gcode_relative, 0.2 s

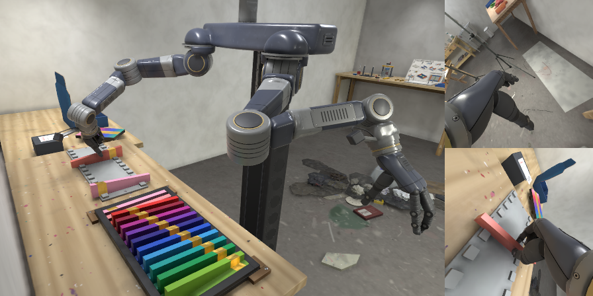R 451 -388 896, -38 0 -93, 1 -100 0, 4, tips 15 33 124, 15 61 126, 7 43 74, -10 40 66, -22 39 59. L 90 570 999, 4 -4 -100, -4 -100 4, 96, tips 15 12 123, 21 -106 124, 4 -106 125, -13 -107 122, -28 -104 102. Base. Camera 730 743 1371, -59 -71 -38, -78 62 3

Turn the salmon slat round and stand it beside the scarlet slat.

T1 G91 G1 X0.0 Y0.0 Z0.0 A0.0 B0.0 C0.0 S0.0
T1 M100 (thumb) 0.9 7.9 -2.9
T1 M100 (index) 1.8 -8.2 -3.1
T1 M100 (middle) 0.0 0.0 -3.1
T1 M100 (ring) 0.0 0.0 -2.6
T1 M100 (little) 0.8 1.0 -2.0
